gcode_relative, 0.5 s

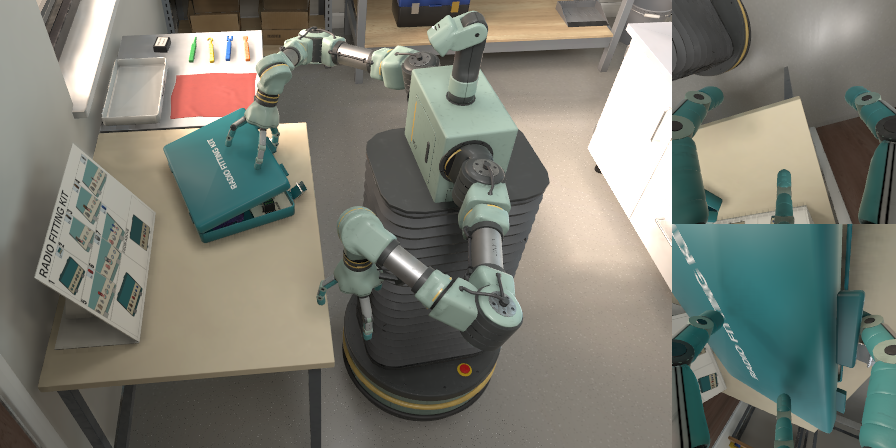R 510 -209 130, 32 20 -93, -85 48 -19, 131, tips 0 -73 147, 64 37 147, -63 37 146. L 353 384 177, 0 0 -100, -12 99 0, 130, tips 0 73 146, 63 -36 147, -63 -36 146. Base. Camera 562 1130 1259, -14 -67 -73, -98 20 2

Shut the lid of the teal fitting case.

T1 G91 G1 X-15.1 Y2.8 Z-33.3 A3.2 B-4.8 C7.7 S128.7
T1 M100 (index) 0.1 -1.0 -0.8
T2 G91 G1 X0.0 Y0.0 Z0.0 A0.0 B0.0 C0.0 S130.7
